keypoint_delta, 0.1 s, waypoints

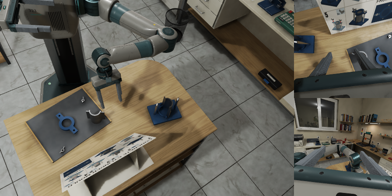R -314 691 769, 99 7 9, 9 6 -99, 128. L -74 1070 612, 15 95 -28, -88 0 -48, 82. Base. Camera 2052, 8 85 51, 100 -10 0

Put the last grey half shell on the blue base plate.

R500500500500499500500499500 L395515484510501490506501525 B500500500
